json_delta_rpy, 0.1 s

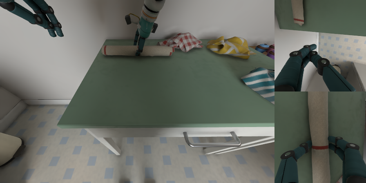R 659 -2 833, 29 28 -91, 95 0 31, 41, tips 0 -30 146, 12 28 147, -12 28 147. L 485 249 950, 35 1 -94, -94 0 -35, 0, tips 0 -29 138, 12 -18 151, -12 -18 152. Base. Head 0 49. Camera 186 0 1041, 66 0 -75, 0 -100 0

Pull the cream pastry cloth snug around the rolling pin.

{"right": {"grip": 0.20}}
